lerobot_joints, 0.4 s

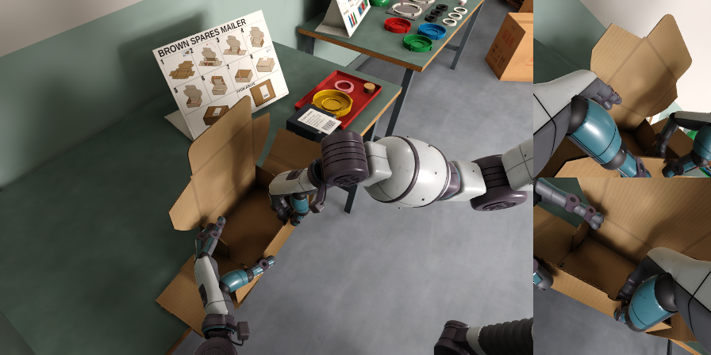R joints 31 12 -43 114 1 -96 43, 551 44 849, -11 -1 -99, 99 3 -11, 0, tips 21 49 152, 29 66 153, 6 67 153. L joints 10 13 8 91 104 -58 -18, 594 175 863, 7 -98 -17, -97 -2 -25, 119, tips 30 15 152, 30 -128 154, 4 -130 154. Torso joints 540. Base. Camera 296 481 1540, 41 -54 -74, -80 -60 0
{"right_j1.pos": 31.4, "right_j2.pos": 12.2, "right_j3.pos": -43.3, "right_j4.pos": 113.7, "right_j5.pos": 0.6, "right_j6.pos": -96.0, "right_j7.pos": 43.2, "right_grip.pos": 0, "right_thumb_x.pos": 21.0, "right_thumb_y.pos": 48.7, "right_thumb_z.pos": 152.3, "right_index_x.pos": 28.6, "right_index_y.pos": 66.3, "right_index_z.pos": 153.5, "right_middle_x.pos": 5.9, "right_middle_y.pos": 67.3, "right_middle_z.pos": 153.4, "left_j1.pos": 10.2, "left_j2.pos": 13.3, "left_j3.pos": 8.3, "left_j4.pos": 91.3, "left_j5.pos": 104.1, "left_j6.pos": -58.2, "left_j7.pos": -17.6, "left_grip.pos": 100, "left_thumb_x.pos": 30.3, "left_thumb_y.pos": 14.7, "left_thumb_z.pos": 151.8, "left_index_x.pos": 30.0, "left_index_y.pos": -128.1, "left_index_z.pos": 154.1, "left_middle_x.pos": 4.2, "left_middle_y.pos": -129.9, "left_middle_z.pos": 154.3, "t1.pos": 539.6, "forward.pos": 0.0, "left.pos": 0.0, "turn_left.pos": 0.0}

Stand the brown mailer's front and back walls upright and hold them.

{"right_j1.pos": 31.9, "right_j2.pos": 12.0, "right_j3.pos": -43.0, "right_j4.pos": 113.4, "right_j5.pos": 0.7, "right_j6.pos": -96.1, "right_j7.pos": 43.1, "right_grip.pos": 0, "right_thumb_x.pos": 24.3, "right_thumb_y.pos": 69.1, "right_thumb_z.pos": 144.1, "right_index_x.pos": 28.7, "right_index_y.pos": 53.9, "right_index_z.pos": 148.4, "right_middle_x.pos": 6.5, "right_middle_y.pos": 59.2, "right_middle_z.pos": 149.6, "left_j1.pos": 11.1, "left_j2.pos": 11.8, "left_j3.pos": 9.0, "left_j4.pos": 88.4, "left_j5.pos": 106.6, "left_j6.pos": -60.0, "left_j7.pos": -20.3, "left_grip.pos": 100, "left_thumb_x.pos": 12.0, "left_thumb_y.pos": 12.1, "left_thumb_z.pos": 150.1, "left_index_x.pos": 30.0, "left_index_y.pos": -129.8, "left_index_z.pos": 153.8, "left_middle_x.pos": 1.5, "left_middle_y.pos": -127.0, "left_middle_z.pos": 155.2, "t1.pos": 538.4, "forward.pos": -0.2, "left.pos": 0.0, "turn_left.pos": 0.0}
